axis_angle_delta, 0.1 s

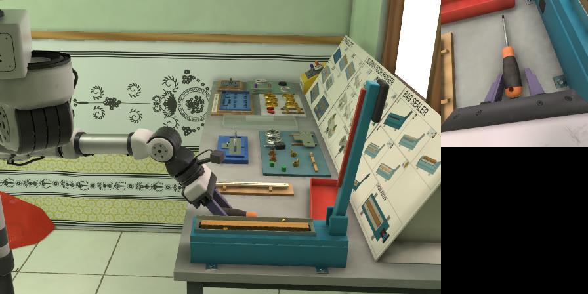R 624 127 836, 60 -24 -76, -35 -94 1, 44. Base. Camera 311 -921 1423, 25 90 -36, 96 -27 1

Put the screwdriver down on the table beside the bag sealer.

position: 0.1 0.1 0.6; rotation: 0.25 0.66 0.71 0.1; gripper: 4.4
base: 0.0 0.0 0.0
